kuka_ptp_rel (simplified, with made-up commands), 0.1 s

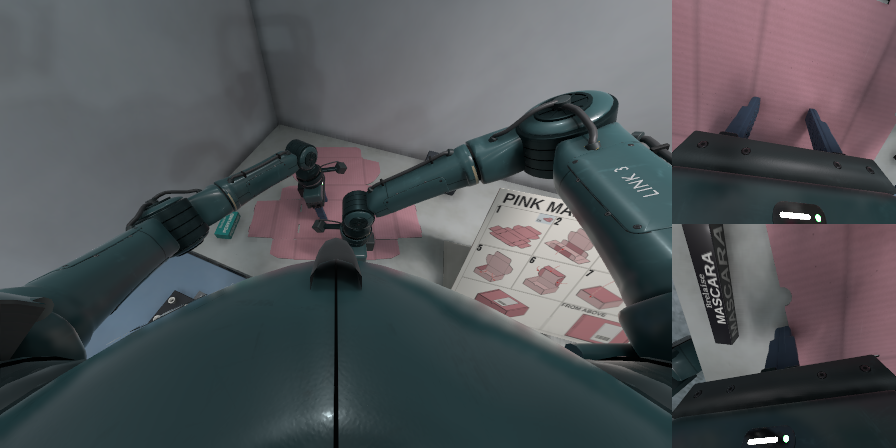R joints 86 14 -125 100 82 -56 -1, 354 -43 13, -6 0 -100, 100 0 -6, 0. L joints 55 11 -66 60 62 -77 -49, 533 39 16, 0 -21 -98, -100 -1 0, 64. Torso joints 453. Base. Head 0 56. Camera 96 0 569, 56 0 -83, 0 -100 0

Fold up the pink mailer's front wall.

R: PTP_REL {A1 0.49, A2 0.25, A3 0.33, A4 0.40, A5 0.39, A6 -0.39, A7 -0.13}
R: GRIP(0.1)
L: PTP_REL {A1 -0.01, A2 0.04, A3 0.00, A4 0.09, A5 -0.01, A6 -0.01, A7 0.05}
L: GRIP(64.8)
